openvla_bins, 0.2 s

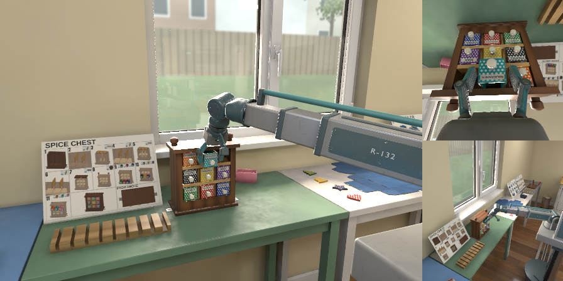R -3 63 1043, -16 75 65, -94 8 -33, 67. Base. Camera 1318, 0 -97 -23

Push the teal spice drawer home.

132 131 118 159 126 139 177 128 128 128
